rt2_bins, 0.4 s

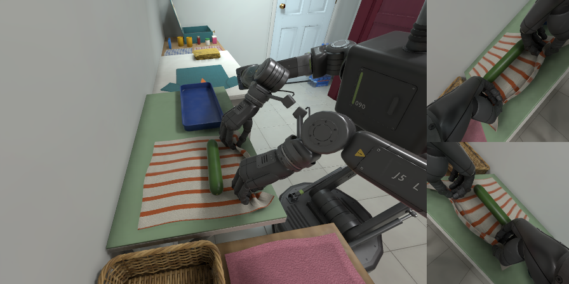R 514 -70 873, 1 0 -100, 99 11 1, 4, tips 16 42 120, 20 60 123, 4 62 124, -13 61 122, -28 63 109. L 540 102 872, 1 -1 -100, -91 40 -1, 0, tips 17 -46 118, 21 -59 123, 5 -61 123, -12 -62 122, -28 -64 109. Base. Camera 695 354 1264, -19 -75 -64, -96 28 -5

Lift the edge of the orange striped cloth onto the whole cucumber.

0 126 128 128 128 128 128 255 129 137 124 128 122 126 128 123 127 128 126 128 128 126 128 126 128 128 128 128 128 254 128 124 127 128 131 128 128 132 128 128 131 128 129 131 128 128 128 128
